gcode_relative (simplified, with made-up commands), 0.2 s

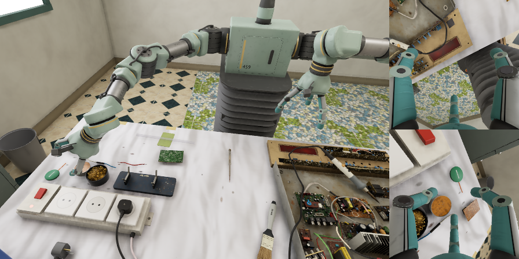R 617 -620 58, 4 -63 -78, -86 -42 30, 73, tips 0 -45 147, 39 22 147, -38 22 147. L 378 141 184, 0 0 -100, 0 -100 0, 142, tips 0 82 147, 71 -41 147, -71 -41 147. Camera 1035 -167 601, -76 -8 -64, -13 99 3

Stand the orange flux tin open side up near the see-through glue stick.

T1 G91 G1 X-0.6 Y0.2 Z0.3 A0.4 B0.1 C-0.5 S73.6
